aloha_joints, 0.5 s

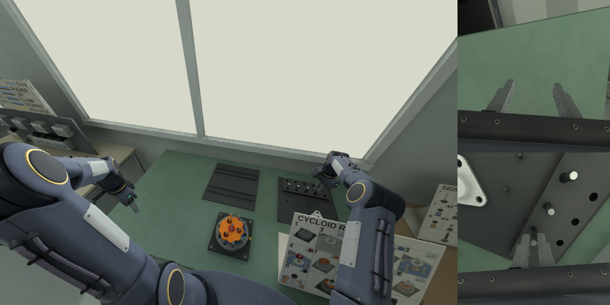R joints 9 67 -5 40 -16 70 50, 663 -323 70, 1 0 -100, 83 55 1, 11. L joints 23 7 -27 108 -12 51 -58, 278 499 182, 0 0 -100, 26 97 0, 60. Torso joints 589. Base. Camera 56 22 762, 73 19 -65, 25 -97 0
[0.405, 0.120, -0.473, 1.877, -0.218, 0.896, -1.015, 0.54, 0.158, 1.165, -0.091, 0.691, -0.272, 1.222, 0.879, 0.10, 0.589, 0.000, 0.000, 0.000]

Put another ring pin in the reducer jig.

[0.405, 0.120, -0.473, 1.877, -0.218, 0.896, -1.014, 0.54, 0.090, 1.025, -0.088, 0.888, -0.283, 1.198, 0.961, 0.00, 0.589, 0.000, 0.000, 0.001]
